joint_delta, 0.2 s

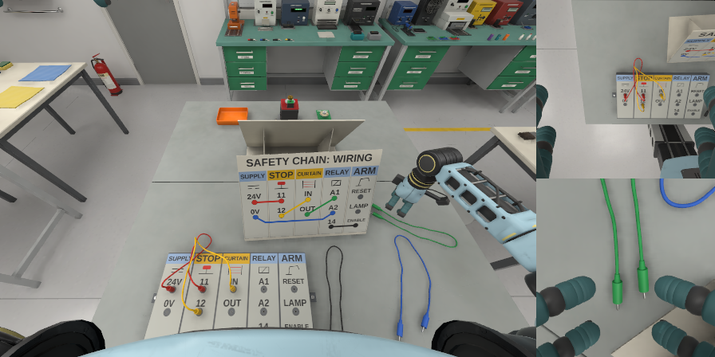R joints 27 59 -34 84 63 -84 -128, 468 -430 929, 0 0 -100, -76 65 0, 36, tips 19 -26 111, 19 26 111, -19 26 111, -19 -26 111. L joints 153 24 -138 53 -39 115 -74, 473 270 1467, 0 0 -100, 0 -100 0, 112, tips 19 66 131, 19 -66 131, -19 -66 131, -19 66 131. Torso joints 831. Base. Head 0 53. Camera 133 -1 1523, 60 0 -80, 0 -100 0

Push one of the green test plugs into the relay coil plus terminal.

R493507503510504503504501t500500500i500500500m500501499r500499499 L509506500513501499505500 B523500500
